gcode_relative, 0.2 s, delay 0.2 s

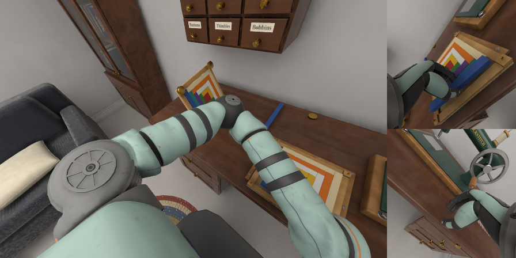R 323 -549 77, 0 0 -100, 100 0 0, 24, tips 12 21 104, 20 58 105, 5 58 105. L 382 -66 45, 0 9 -100, -100 -3 -1, 15, tips 11 -25 104, 20 -52 105, 5 -53 105. Base. Head 43 41. Camera 178 48 521, 38 52 -77, 66 -73 -16

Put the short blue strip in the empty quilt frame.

T2 G91 G1 X0.2 Y-0.9 Z-3.2 A-1.4 B0.0 C-0.5 S0.6
